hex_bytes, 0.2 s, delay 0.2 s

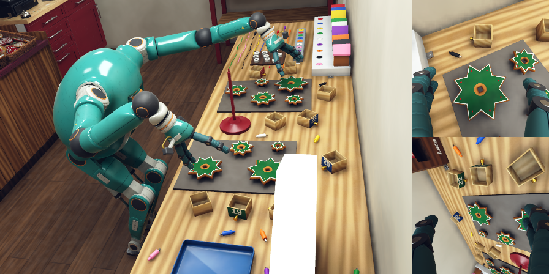R -93 683 916, 58 81 0, -74 53 41, 126, tips 0 -75 146, 12 74 147, -12 74 147. L 263 746 1583, 52 78 -36, -64 7 -77, 126, tips 0 75 145, 12 -74 147, -12 -74 147. Base. Camera 866, -8 56 83, 99 14 0

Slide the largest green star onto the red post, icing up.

71970196C77E8DE477000800800800800800800800800800800800800800800800000800800800800800800800800800800800800
